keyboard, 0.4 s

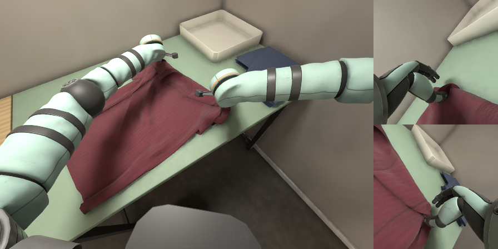R 127 429 370, 4 100 8, 42 -9 90, 35, tips 13 15 104, 18 63 105, 3 63 105. L -144 429 650, -7 93 35, 17 36 -92, 36, tips 13 -16 104, 18 -64 106, 4 -64 105. Base. Camera 476, -3 85 53, 100 3 0

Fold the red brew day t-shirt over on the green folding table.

R> r32 l1 x1 L> r32 k1 e2
